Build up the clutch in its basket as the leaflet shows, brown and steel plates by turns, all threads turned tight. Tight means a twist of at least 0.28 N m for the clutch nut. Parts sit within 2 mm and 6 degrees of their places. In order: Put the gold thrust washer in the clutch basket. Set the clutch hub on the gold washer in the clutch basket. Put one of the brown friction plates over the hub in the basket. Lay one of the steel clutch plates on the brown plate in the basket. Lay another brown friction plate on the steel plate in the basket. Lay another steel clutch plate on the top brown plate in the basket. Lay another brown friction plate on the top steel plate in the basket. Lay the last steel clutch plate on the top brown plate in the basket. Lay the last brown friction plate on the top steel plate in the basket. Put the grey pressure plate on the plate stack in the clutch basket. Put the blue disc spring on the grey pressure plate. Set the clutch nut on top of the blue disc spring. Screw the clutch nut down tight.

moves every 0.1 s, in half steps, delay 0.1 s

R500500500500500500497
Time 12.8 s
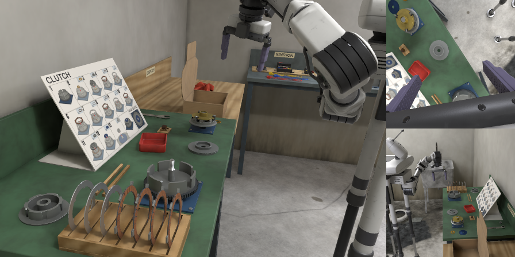C521 R538536485496598521583515446110e572519397

R499500512500504502500
R498500532498510506490
R494500564495518510500e441488543
R493500594493528516492e414486569
R489502614491534518500
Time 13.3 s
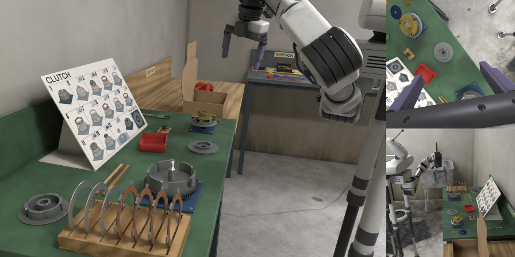C521 R538536494493598520577518438093e566517401

R489500622491536520493
R491498622491538521500e419476610
R491498624493538522493e411498621
R489502626493538522500e423500626
R489506624493538522493e434506628
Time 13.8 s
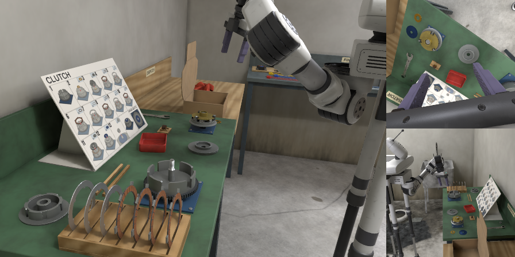C521 R536536525482597516549523416078e545512427

R491516620491540521500e451504619
R489534616491540521496e466504606
R488556605491542523500e473512591
R491576592491542523500e463546582
R492594576493540524500e464556566
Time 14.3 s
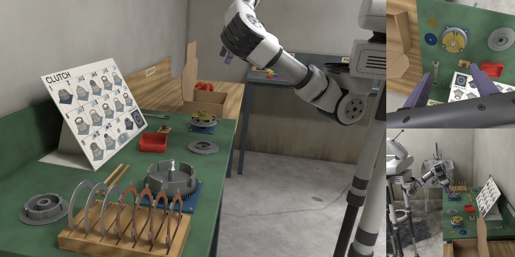C521 R534544553470594516513521403067e533513456

R490606564493538522495e471554548
R491610556493538522500
R493612554491538521500
R493614554491538521500
R495614554491538520495
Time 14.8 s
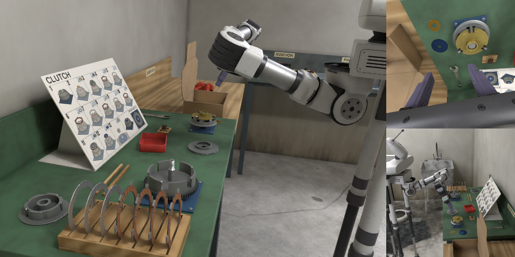C521 R532570569458588521476512404062e526525470

R493610552493536520500
R493606550493536518500
R496590538493528514500
R497568520498516508500
R498540506
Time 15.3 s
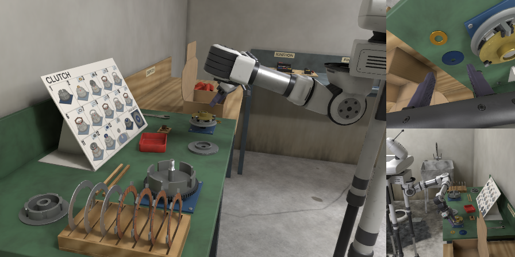C521 R531596581453584528449500414057e524534480

hold
R500504498500500500500
hold
hold
R504518504e498516508
R510538509
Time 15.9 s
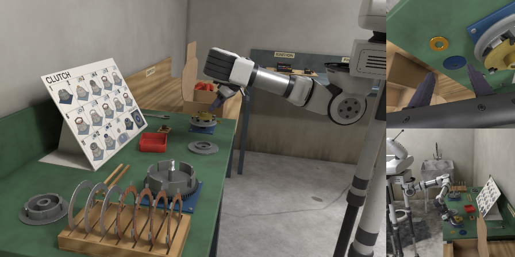C521 R531599581452583529448500415057e524536481

R513556511
R512558509500500500494
R508552506
R504540502
R500522500
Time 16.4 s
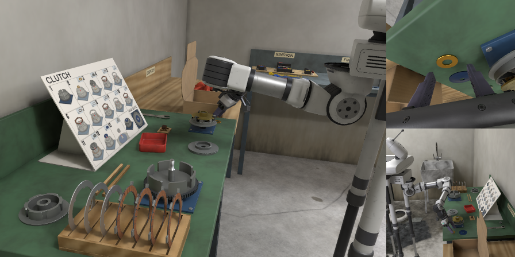C521 R534611584452583529448500415052e523543486

hold
hold
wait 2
R500504500500498498495
hold
hold
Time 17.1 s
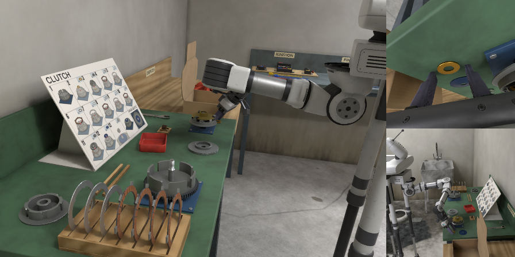C521 R534613584452583529448500414051e523544486

hold
R502504502500502498495
hold
R502504504500500500495
R502504502
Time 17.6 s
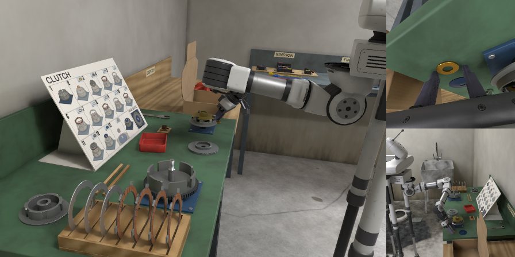C521 R533614583452583528449499414042e523544486

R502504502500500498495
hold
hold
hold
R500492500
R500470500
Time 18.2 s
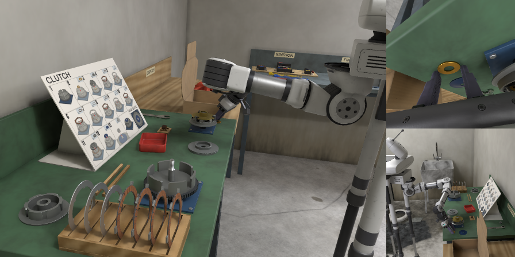C521 R534614583452583528449499414036e523544487

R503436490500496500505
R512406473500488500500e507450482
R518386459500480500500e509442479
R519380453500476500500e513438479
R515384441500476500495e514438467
